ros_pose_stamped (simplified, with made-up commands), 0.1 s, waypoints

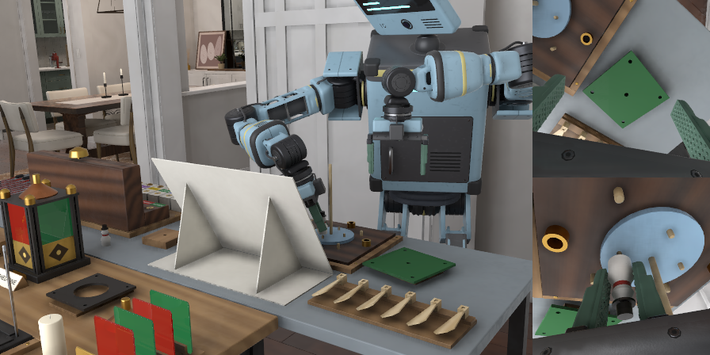R 465 -246 67, -5 38 -92, -99 -13 0, 24. L 481 -59 222, 0 0 -100, 0 100 0, 110. Base. Camera 1906 20 551, -93 -27 -24, -26 96 -4
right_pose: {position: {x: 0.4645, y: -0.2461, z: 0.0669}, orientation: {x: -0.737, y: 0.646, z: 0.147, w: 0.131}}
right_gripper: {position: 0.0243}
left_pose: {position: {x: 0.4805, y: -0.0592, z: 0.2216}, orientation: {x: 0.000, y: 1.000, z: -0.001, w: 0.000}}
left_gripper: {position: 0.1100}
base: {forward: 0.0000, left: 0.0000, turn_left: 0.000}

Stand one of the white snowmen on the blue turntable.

right_pose: {position: {x: 0.4645, y: -0.2461, z: 0.0569}, orientation: {x: -0.737, y: 0.646, z: 0.147, w: 0.131}}
right_gripper: {position: 0.0000}
left_pose: {position: {x: 0.4809, y: -0.0594, z: 0.2214}, orientation: {x: 0.000, y: 1.000, z: -0.001, w: 0.000}}
